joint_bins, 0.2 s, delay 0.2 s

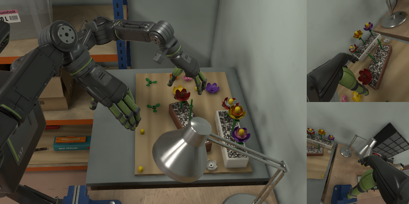R joints 146 20 -95 92 -74 100 -97, 401 -49 396, 0 0 -100, 97 -25 0, 96, tips 15 -12 123, 21 106 124, 4 106 125, -13 107 122, -28 104 102. L joints 93 57 -74 89 78 -78 23, 565 314 171, -5 1 -100, -99 15 5, 96, tips 15 9 124, 23 -102 125, 6 -103 125, -10 -40 66, -21 -39 59. Torso joints 381. Base. Camera 567 -610 998, -9 71 -70, 99 13 0

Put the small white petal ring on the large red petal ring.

129 127 128 125 129 129 126 255 128 128 128 128 128 128 128 128 128 128 128 128 128 128 128 141 103 119 109 130 128 127 215 128 126 128 128 131 128 128 130 128 128 128 128 128 128 128 125 128 128 128
